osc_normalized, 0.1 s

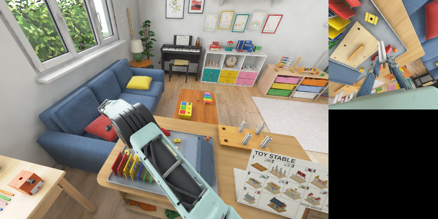R 523 478 160, 36 -18 -91, 45 89 0, 23. Base. Camera 3 155 810, 75 17 -63, 22 -97 0

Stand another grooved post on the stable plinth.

[0.033, -0.133, 0.045, -0.012, 0.008, 0.018, 0.79, 0.000, 0.000, 0.000]
